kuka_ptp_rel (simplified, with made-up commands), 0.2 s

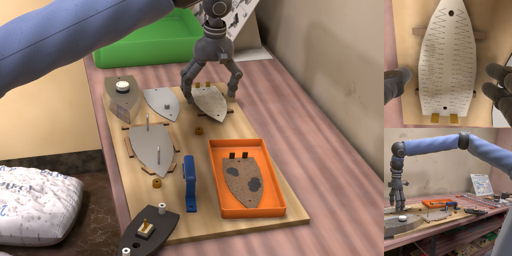R joints 115 9 -117 85 -69 27 -6, 827 65 53, -2 1 -100, -99 14 2, 101, tips 0 -63 177, 15 61 178, -15 61 178. Torso joints 548. Base. Camera 220 -1218 830, 34 78 -53, 93 -38 3

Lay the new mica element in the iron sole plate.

PTP_REL {A1 -0.62, A2 0.04, A3 -0.06, A4 0.22, A5 0.32, A6 -0.70, A7 0.26}
GRIP(101.4)
